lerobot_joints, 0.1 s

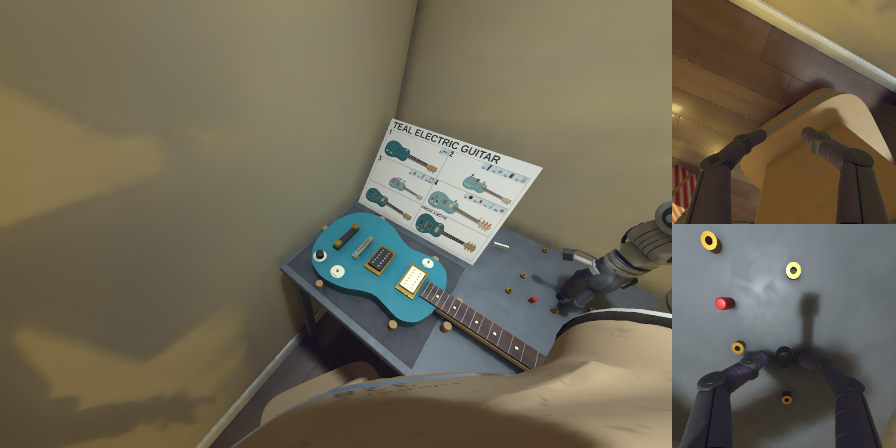R joints 74 104 -109 82 -54 9 131, 118 -678 778, 0 0 -100, 50 -87 0, 34, tips 0 -26 146, 0 25 147. L joints 17 28 -120 53 0 -21 -97, 50 330 431, 0 0 -100, 84 -54 0, 40, tips 0 28 146, 0 -28 147. Torso joints 476. Base. Head -20 49. Camera 93 -29 1343, 62 -23 -75, -34 -94 0
{"right_j1.pos": 73.8, "right_j2.pos": 103.6, "right_j3.pos": -108.7, "right_j4.pos": 82.0, "right_j5.pos": -54.4, "right_j6.pos": 8.9, "right_j7.pos": 130.6, "right_grip.pos": 27, "right_thumb_x.pos": 0.0, "right_thumb_y.pos": -25.6, "right_thumb_z.pos": 146.2, "right_index_x.pos": 0.0, "right_index_y.pos": 25.1, "right_index_z.pos": 147.0, "left_j1.pos": 16.6, "left_j2.pos": 28.2, "left_j3.pos": -120.0, "left_j4.pos": 53.1, "left_j5.pos": 0.4, "left_j6.pos": -21.4, "left_j7.pos": -96.8, "left_grip.pos": 32, "left_thumb_x.pos": 0.0, "left_thumb_y.pos": 28.4, "left_thumb_z.pos": 146.0, "left_index_x.pos": 0.0, "left_index_y.pos": -27.9, "left_index_z.pos": 146.5, "t1.pos": 475.9, "forward.pos": 0.0, "left.pos": 0.0, "turn_left.pos": 0.0, "pan.pos": -20.1, "tilt.pos": 48.6}

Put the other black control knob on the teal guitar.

{"right_j1.pos": 73.8, "right_j2.pos": 103.6, "right_j3.pos": -108.7, "right_j4.pos": 82.0, "right_j5.pos": -54.4, "right_j6.pos": 8.8, "right_j7.pos": 130.6, "right_grip.pos": 19, "right_thumb_x.pos": 0.0, "right_thumb_y.pos": -20.6, "right_thumb_z.pos": 146.2, "right_index_x.pos": 0.0, "right_index_y.pos": 19.1, "right_index_z.pos": 147.0, "left_j1.pos": 16.5, "left_j2.pos": 28.2, "left_j3.pos": -120.0, "left_j4.pos": 53.1, "left_j5.pos": 0.4, "left_j6.pos": -21.4, "left_j7.pos": -96.8, "left_grip.pos": 32, "left_thumb_x.pos": 0.0, "left_thumb_y.pos": 28.4, "left_thumb_z.pos": 146.0, "left_index_x.pos": 0.0, "left_index_y.pos": -28.3, "left_index_z.pos": 146.3, "t1.pos": 475.9, "forward.pos": 0.0, "left.pos": 0.0, "turn_left.pos": 0.0, "pan.pos": -20.1, "tilt.pos": 48.6}
